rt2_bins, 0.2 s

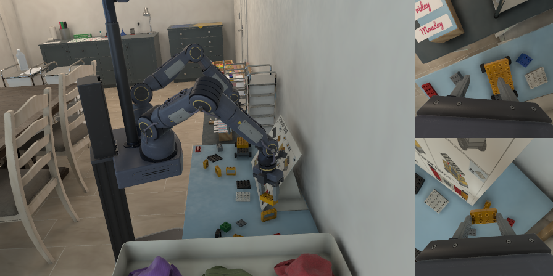R 422 -455 114, 7 3 -100, 41 -91 0, 57. L 552 186 93, 2 1 -100, 69 -73 0, 64. Base. Camera -108 -1428 883, 26 87 -42, 94 -32 -7

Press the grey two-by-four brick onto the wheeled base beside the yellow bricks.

0 121 163 138 127 128 143 149 117 131 126 130 127 98 107 128 128 128
